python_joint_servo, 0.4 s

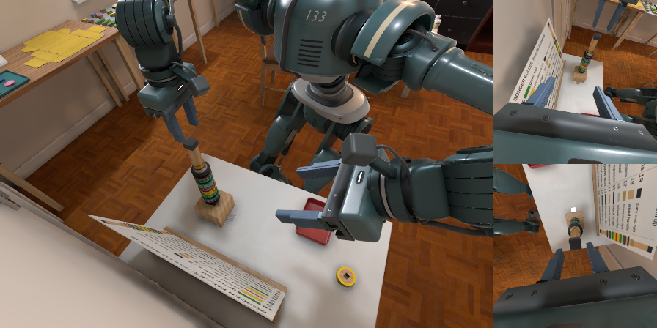R joints 128 -8 -124 61 -38 81 113, 487 63 387, 0 0 -100, 87 49 0, 44. L joints 65 89 -49 104 133 -70 130, 429 332 409, 35 -71 -61, -90 -43 -1, 74. Torso joints 375. Base. Camera 580 454 728, -31 -53 -79, -80 59 -8
right.servo_j([2.230, -0.147, -2.168, 1.067, -0.659, 1.411, 1.980])
right.gripper.move(0.044)
left.servo_j([1.140, 1.555, -0.859, 1.822, 2.313, -1.222, 2.263])
left.gripper.move(0.074)
torso.move(0.375)
base.move(0.000, 0.000, 0.000)

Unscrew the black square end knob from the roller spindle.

right.servo_j([2.225, -0.144, -2.157, 1.073, -0.674, 1.412, 2.051])
left.servo_j([1.142, 1.555, -0.857, 1.821, 2.313, -1.225, 2.265])
torso.move(0.374)
